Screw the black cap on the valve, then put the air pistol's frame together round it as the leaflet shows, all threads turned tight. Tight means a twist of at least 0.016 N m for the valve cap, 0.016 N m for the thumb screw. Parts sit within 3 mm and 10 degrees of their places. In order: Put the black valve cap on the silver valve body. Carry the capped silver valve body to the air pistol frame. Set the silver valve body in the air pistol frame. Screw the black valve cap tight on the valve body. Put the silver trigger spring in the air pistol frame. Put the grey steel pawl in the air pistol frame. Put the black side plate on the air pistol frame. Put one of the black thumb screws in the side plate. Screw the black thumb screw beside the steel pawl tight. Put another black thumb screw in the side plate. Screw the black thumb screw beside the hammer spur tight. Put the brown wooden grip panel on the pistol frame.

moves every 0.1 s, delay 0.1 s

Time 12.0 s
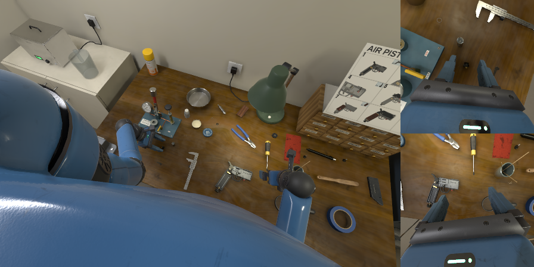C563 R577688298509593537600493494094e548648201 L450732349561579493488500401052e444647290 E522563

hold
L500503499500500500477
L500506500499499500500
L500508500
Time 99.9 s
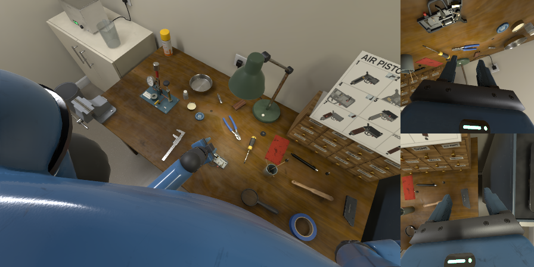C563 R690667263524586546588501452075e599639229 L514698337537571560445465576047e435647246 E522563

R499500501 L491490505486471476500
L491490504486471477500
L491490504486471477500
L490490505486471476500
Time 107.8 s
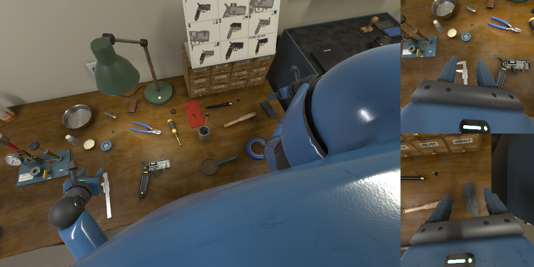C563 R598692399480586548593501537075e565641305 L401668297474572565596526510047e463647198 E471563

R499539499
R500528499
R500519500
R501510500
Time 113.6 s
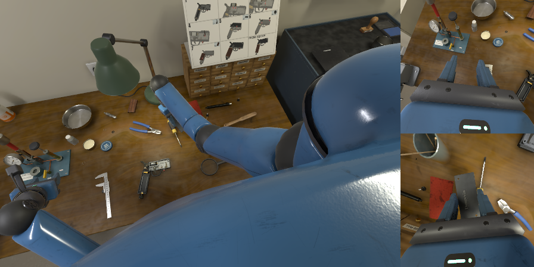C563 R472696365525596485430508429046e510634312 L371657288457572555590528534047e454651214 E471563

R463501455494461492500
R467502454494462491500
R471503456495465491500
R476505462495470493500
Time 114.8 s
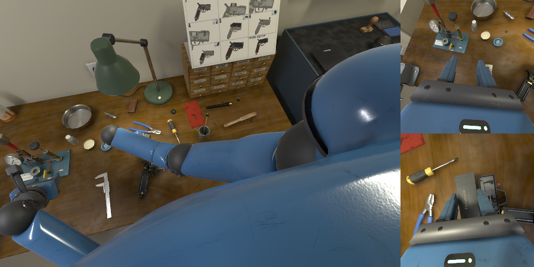C563 R449703332550586509518500402046e489630294 L371657288457572555590528534047e454651214 E471563

hold
R500500500
R501500497
R502499491
R503499486
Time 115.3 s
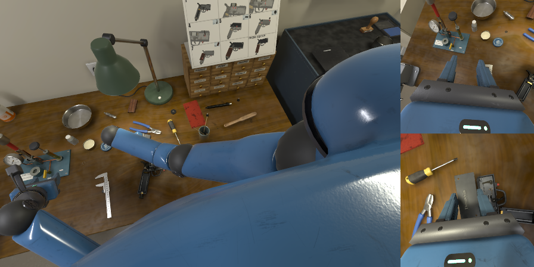C563 R449703330550586509518500402046e491631293 L371657288457572555590528534047e454651213 E471563

R503500483
R503502482500500499500
R504506481
R503510482
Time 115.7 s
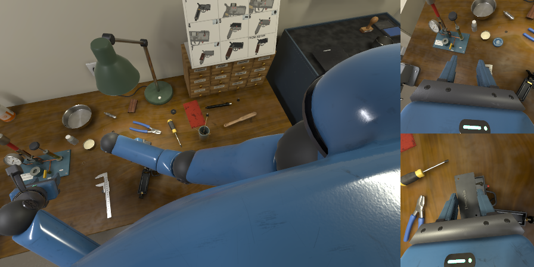C563 R450704324551586510518500402046e493634290 L371657288457572555590528534047e454651214 E471563

R503512485
R503512489
R501511494
R500508498
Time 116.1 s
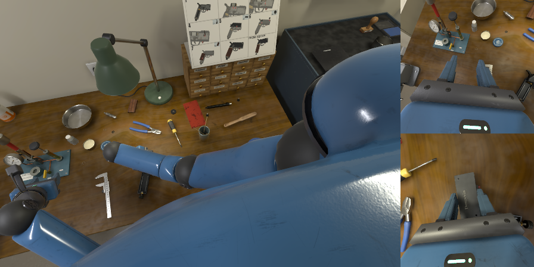C563 R452710317551586509518500402046e494635287 L371657288457572555590528534047e454651214 E471563

R500505500
R500504500
hold
R500502500
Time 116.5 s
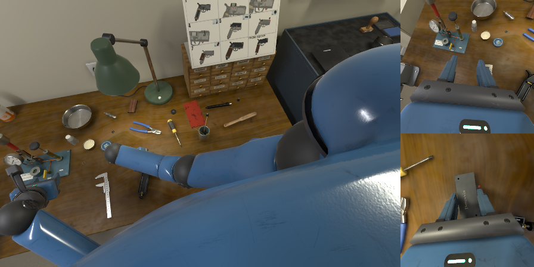C563 R451711317551586510518500402046e493635287 L371657288457572555590528534047e454651214 E471563

R500504500
R500505500
R501507500
hold
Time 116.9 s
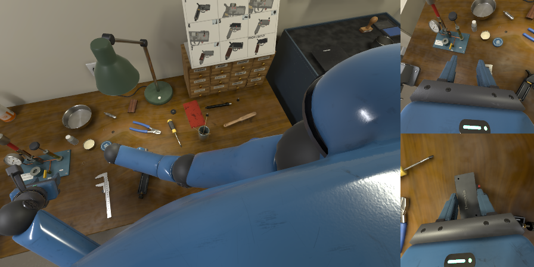C563 R451712318551586510518500402046e492634288 L371657288457572555590528534047e454651214 E471563

hold
R500503500
R500500500499500501510
R499499500499500501509
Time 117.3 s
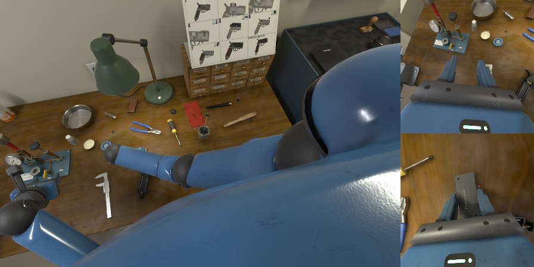C563 R451712318551586510518500402046e492634287 L371657288457572555590528534047e454651214 E471563

hold
R500499499500500500500
hold
hold
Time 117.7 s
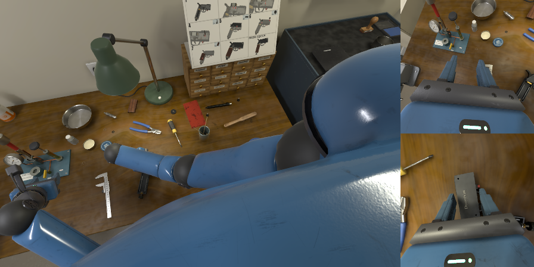C563 R451711317551586509518500402055e493635287 L371657288457572555590528534047e454651214 E471563

hold
R500499501
R500497501
R500493500
R500490499500500500521
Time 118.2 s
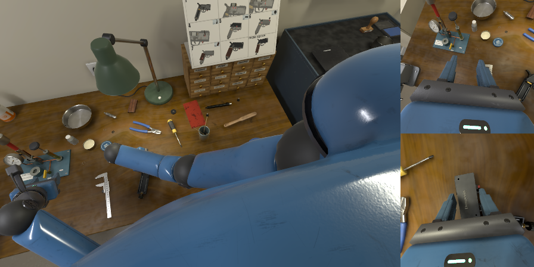C563 R451710317551586509518500402055e494635287 L371657288457572555590528534047e454651214 E471563

R500487499
R500485500
R500487500
R501490500
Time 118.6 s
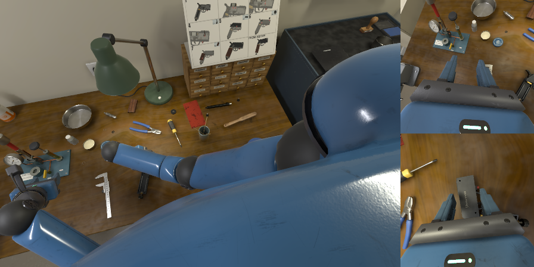C563 R451705317550586509518500402064e495636286 L371657288457572555590528534047e454651214 E471563

R501495500
hold
hold
R497491504501502504500
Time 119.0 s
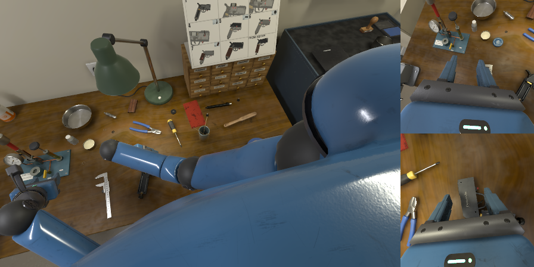C563 R451703317551586509518500402076e496637286 L371657288457572555590528534047e454651214 E471563

R495484509503506509500
R493490516505512517500
R490500523507517524500
R489505527508522528500
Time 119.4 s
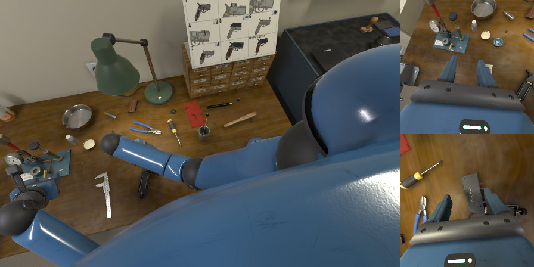C563 R449699323534594509504508400076e504641287 L371657288457572555590528534047e454651214 E471563

R489505529506526529500
R491501529503528529500
R494497530502530528476
R498493530499531526500
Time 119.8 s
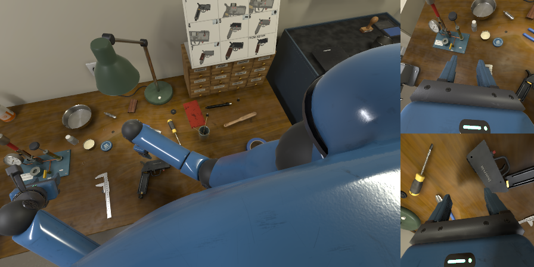C563 R444700335495599511460508409076e517646287 L371657288457572555590528534047e454651214 E471563

R502489530495532525500
R507485530492532523500
R512483530490532521500
R516482530488533520500
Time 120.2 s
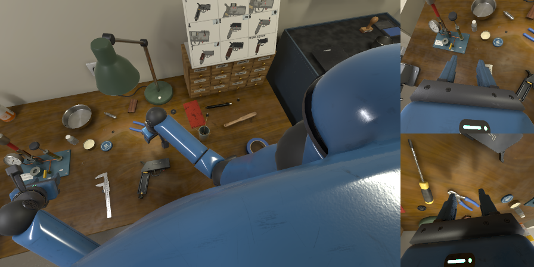C563 R446694349465593513423479440052e525648287 L371657288457572555590528534047e454651214 E471563

R519481530486533519500
R523480530484532518500
R526479531482531518500
R530479531481532517500
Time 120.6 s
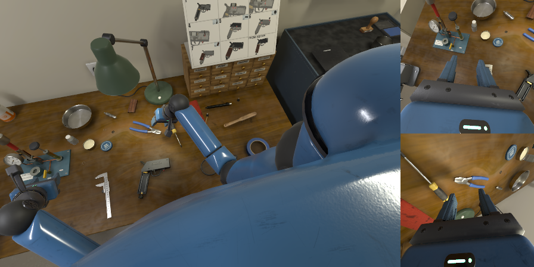C563 R456686363446583515416447491052e531649288 L371657288457572555590528534047e454651214 E471563

R534480532482532516500
R537481533482532516500
R540482533482532516500
R543486532482532516500
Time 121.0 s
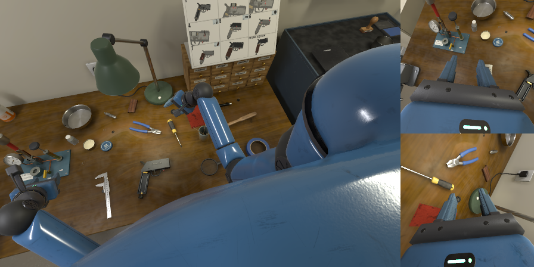C563 R471677377435572523441433545052e536649289 L371657288457572555590528534047e454651214 E471563

R545492531481533515500
R545500528480532515500
R544507523479531515500
R540518516477529515500
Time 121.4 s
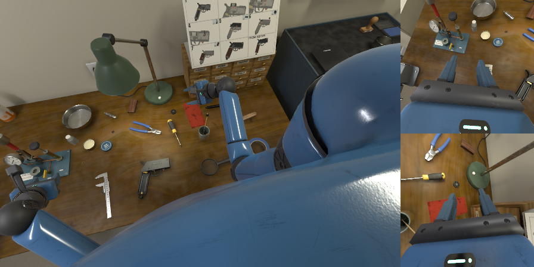C563 R491675390432565535489444582052e540649291 L371657288457572555590528534047e454651214 E471563

R536529510475527516500
R529539503475524515500
R521545498477520514500
R514543495482514511500
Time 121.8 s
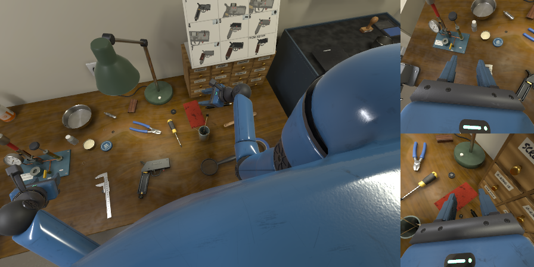C563 R506689393432562538534481592052e543649291 L371657288457572555590528534047e454651214 E471563

R508537494488509507500
R504529496494505503500
R502520497498502501500
R501510499
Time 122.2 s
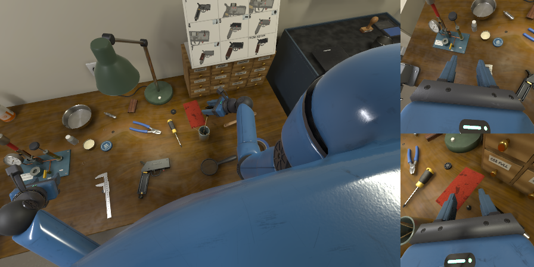C563 R509703391430561536546499589052e544648292 L371657288457572555590528534047e454651214 E471563

hold
hold
hold
R500503498499500500469
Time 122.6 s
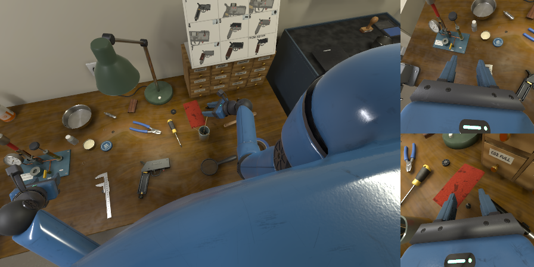C563 R509706391430561537546500589052e544648293 L371657288457572555590528534047e454651214 E471563

R500506497
R501508497
R501510498
R500509499
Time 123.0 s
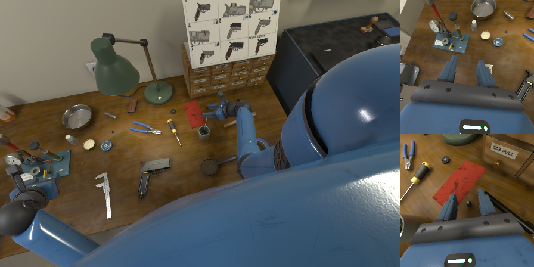C563 R510709390430561536546501589034e544648293 L371657288457572555590528534047e454651214 E471563

R500507499
R500505499
R500503500
R500501500
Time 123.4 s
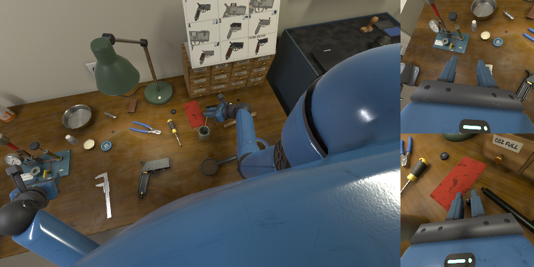C563 R510712390430561536546501589021e544648294 L371657288457572555590528534047e454651214 E471563

hold
R500500500500500500479
hold
hold
hold
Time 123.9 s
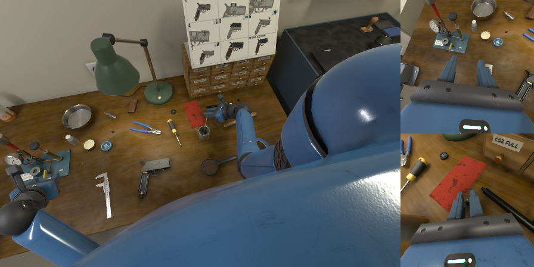C563 R510712390430561536546501589009e544648294 L371657288457572555590528534047e454651214 E471563

hold
hold
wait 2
R500489499
R500476499
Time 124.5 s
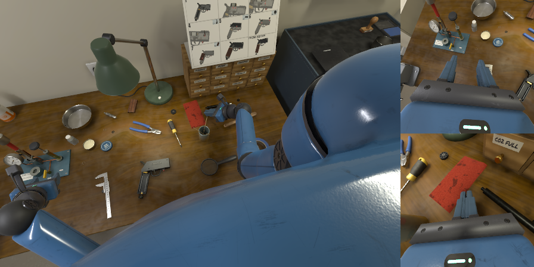C563 R510712390430561536546501589002e544648293 L371657288457572555590528534047e454651214 E471563

R496463498499500502500
R490454496497501505500
R483450492495502507500
R478448489494502509500
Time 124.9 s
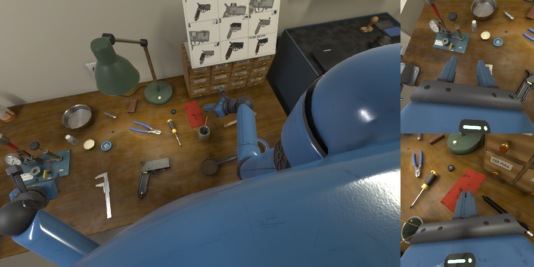C563 R507694388428559535547505588002e543649288 L371657288457572555590528534047e454651214 E471563

R474448486493502511500
R471450484492502512500
R469451482490502513500
R468452481489502514500
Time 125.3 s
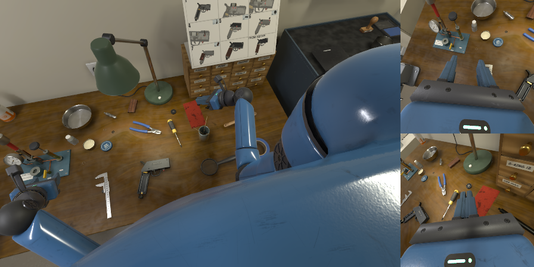C563 R497674383421553533549520585002e542650284 L371657288457572555590528534047e454651214 E471563

R468453480487502514500
R468454479486501515500
R466456477484501517500
R465460475481501518500
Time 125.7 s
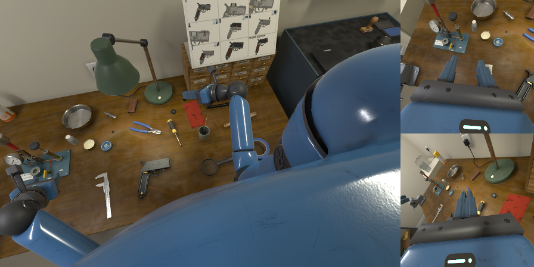C563 R481651373411538525543549576002e541650281 L371657288457572555590528534047e454651214 E471563

R463465471481499519500
R461473467483496520500
R459489464482495521500
R460504461479494522500 L502500500501500499480
